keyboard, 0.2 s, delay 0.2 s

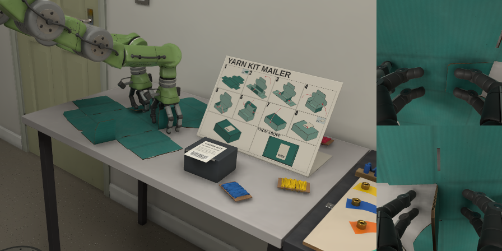R -51 626 1453, -1 100 3, -58 -3 81, 81, tips 18 -48 147, 18 49 146, -18 48 146, -18 -48 146. L -138 623 1573, 16 99 -1, -57 10 82, 46, tips 18 30 130, 18 -32 130, -18 -31 130, -18 32 130. Base. Camera 642, 2 40 92, 100 -5 0

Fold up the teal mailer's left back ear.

L> a2 r8 w3 k2 j1 z2
